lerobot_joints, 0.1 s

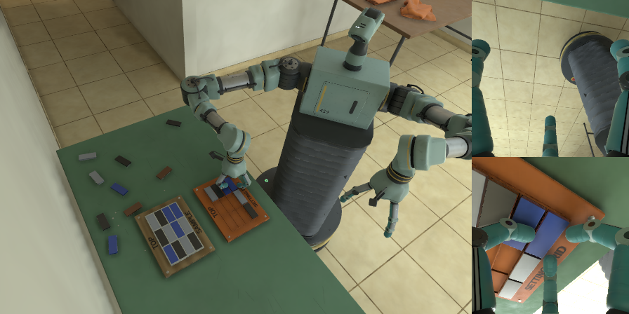R joints 77 62 -84 120 -132 107 63, 410 -308 819, 0 0 -100, -77 64 0, 40, tips 0 -28 132, 24 14 132, -24 14 132. L joints 117 24 -98 79 -108 121 -76, 533 129 1077, 0 0 -100, 0 -100 0, 142, tips 0 82 147, 71 -41 147, -71 -41 147. Torso joints 285. Base. Camera 1123 -160 1830, -64 -13 -76, -29 95 8
{"right_j1.pos": 77.0, "right_j2.pos": 62.5, "right_j3.pos": -83.7, "right_j4.pos": 120.3, "right_j5.pos": -132.0, "right_j6.pos": 106.8, "right_j7.pos": 63.3, "right_grip.pos": 28, "right_thumb_x.pos": 0.0, "right_thumb_y.pos": -28.1, "right_thumb_z.pos": 132.4, "right_index_x.pos": 24.2, "right_index_y.pos": 14.0, "right_index_z.pos": 132.5, "right_middle_x.pos": -24.2, "right_middle_y.pos": 13.7, "right_middle_z.pos": 132.4, "left_j1.pos": 117.4, "left_j2.pos": 24.1, "left_j3.pos": -98.1, "left_j4.pos": 79.3, "left_j5.pos": -107.7, "left_j6.pos": 121.0, "left_j7.pos": -76.4, "left_grip.pos": 100, "left_thumb_x.pos": 0.0, "left_thumb_y.pos": 82.0, "left_thumb_z.pos": 146.6, "left_index_x.pos": 71.1, "left_index_y.pos": -41.0, "left_index_z.pos": 146.5, "left_middle_x.pos": -71.1, "left_middle_y.pos": -41.1, "left_middle_z.pos": 146.5, "t1.pos": 285.4, "forward.pos": 0.0, "left.pos": 0.0, "turn_left.pos": 0.0}

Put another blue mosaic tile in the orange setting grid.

{"right_j1.pos": 78.0, "right_j2.pos": 62.6, "right_j3.pos": -83.5, "right_j4.pos": 120.5, "right_j5.pos": -131.5, "right_j6.pos": 107.8, "right_j7.pos": 62.8, "right_grip.pos": 32, "right_thumb_x.pos": 0.0, "right_thumb_y.pos": -32.0, "right_thumb_z.pos": 133.4, "right_index_x.pos": 26.2, "right_index_y.pos": 15.0, "right_index_z.pos": 132.5, "right_middle_x.pos": -26.2, "right_middle_y.pos": 15.7, "right_middle_z.pos": 132.4, "left_j1.pos": 117.4, "left_j2.pos": 24.2, "left_j3.pos": -98.1, "left_j4.pos": 79.3, "left_j5.pos": -107.7, "left_j6.pos": 121.0, "left_j7.pos": -76.4, "left_grip.pos": 100, "left_thumb_x.pos": 0.0, "left_thumb_y.pos": 82.0, "left_thumb_z.pos": 146.6, "left_index_x.pos": 71.1, "left_index_y.pos": -41.1, "left_index_z.pos": 146.5, "left_middle_x.pos": -71.1, "left_middle_y.pos": -41.1, "left_middle_z.pos": 146.5, "t1.pos": 285.4, "forward.pos": 0.0, "left.pos": 0.0, "turn_left.pos": 0.0}
